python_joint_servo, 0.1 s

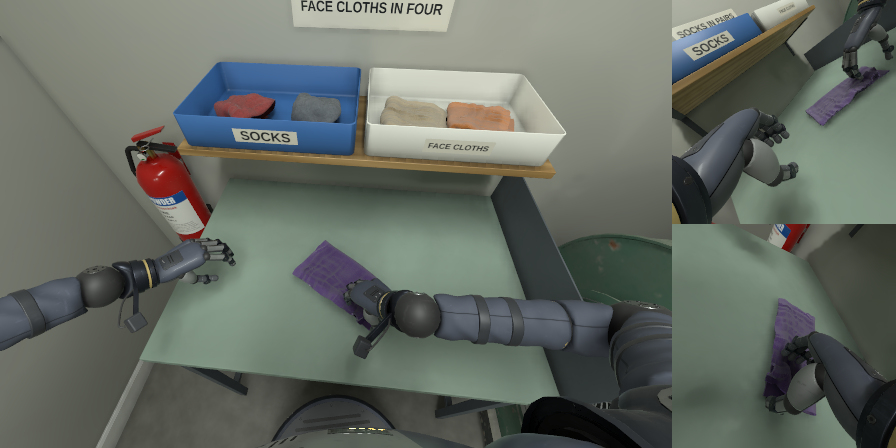R joints 32 47 -81 126 9 -62 56, 355 -92 845, -1 -1 -100, 86 51 -1, 70, tips 15 4 124, 21 89 125, 4 89 125, -13 90 122, -28 91 109. L joints 48 72 -86 102 -8 19 66, 470 232 912, 25 -39 -88, -49 74 -47, 40, tips 15 -19 124, 21 -74 126, 4 -74 125, -12 -75 121, -28 -77 109. Torso joints 783. Base. Head -6 52. Camera 125 -7 1488, 62 -6 -78, -10 -100 0
right.servo_j([0.564, 0.829, -1.413, 2.207, 0.163, -1.081, 0.981])
right.gripper.move(0.070)
right.move_thumb(0.015, 0.004, 0.124)
right.move_index(0.021, 0.089, 0.125)
right.move_middle(0.004, 0.089, 0.125)
right.move_ring(-0.013, 0.090, 0.122)
right.move_little(-0.028, 0.091, 0.109)
left.servo_j([0.846, 1.256, -1.506, 1.783, -0.139, 0.336, 1.151])
left.gripper.move(0.040)
left.move_thumb(0.015, -0.019, 0.124)
left.move_index(0.021, -0.074, 0.126)
left.move_middle(0.004, -0.074, 0.125)
left.move_ring(-0.012, -0.075, 0.121)
left.move_little(-0.028, -0.077, 0.109)
torso.move(0.783)
base.move(0.000, 0.000, 0.000)
head.move(-0.098, 0.900)

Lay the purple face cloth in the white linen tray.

right.servo_j([0.634, 0.818, -1.408, 2.151, 0.264, -1.010, 0.889])
right.gripper.move(0.059)
right.move_thumb(0.015, 0.010, 0.124)
right.move_index(0.021, 0.085, 0.125)
right.move_middle(0.004, 0.084, 0.125)
right.move_ring(-0.013, 0.087, 0.122)
right.move_little(-0.028, 0.086, 0.109)
left.servo_j([0.847, 1.255, -1.506, 1.782, -0.139, 0.337, 1.152])
head.move(-0.101, 0.899)
